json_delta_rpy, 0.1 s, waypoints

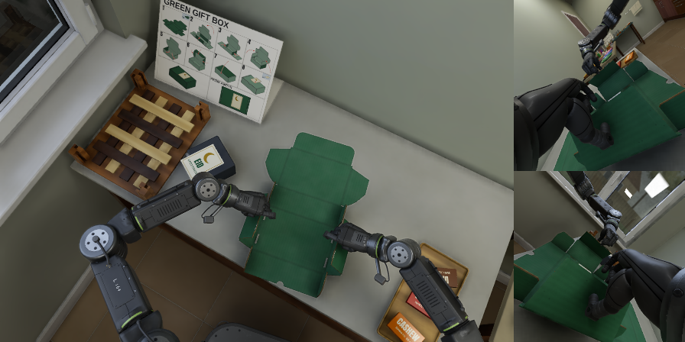R 483 -102 117, 5 39 -92, 11 91 39, 28, tips 13 11 91, 13 67 92, 5 37 63, -8 34 56, -18 33 50. L 490 109 117, 4 -40 -92, -8 91 -40, 28, tips 13 -11 91, 13 -68 91, 5 -37 62, -8 -34 56, -18 -33 50. Base. Camera 154 18 1316, 36 12 -93, 31 -95 0

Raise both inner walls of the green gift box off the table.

{"right": {"position": {"x": 0.6, "y": 24.5, "z": 1.5}, "rotation": {"roll": 1.8, "pitch": -0.3, "yaw": 0.0}, "grip": 0.34, "thumb": {"thumb_x": -0.8, "thumb_y": -0.1, "thumb_z": 0.0}, "index": {"index_x": -0.4, "index_y": 0.4, "index_z": -0.1}, "middle": {"middle_x": -0.2, "middle_y": -0.1, "middle_z": -1.0}, "ring": {"ring_x": -0.1, "ring_y": -0.6, "ring_z": -0.5}, "little": {"little_x": -0.4, "little_y": 0.0, "little_z": 1.2}}, "left": {"position": {"x": -0.7, "y": -24.1, "z": 1.5}, "rotation": {"roll": -0.4, "pitch": 0.0, "yaw": 0.0}, "thumb": {"thumb_x": 0.1, "thumb_y": -0.2, "thumb_z": 0.0}, "index": {"index_x": -0.1, "index_y": 0.4, "index_z": 0.1}, "middle": {"middle_x": 0.0, "middle_y": 0.0, "middle_z": -0.7}, "ring": {"ring_x": 0.0, "ring_y": 0.1, "ring_z": 0.2}, "little": {"little_x": 0.5, "little_y": 0.0, "little_z": -0.8}}, "base": {"forward": 0.0, "left": -0.4, "turn_left": 0.0}}
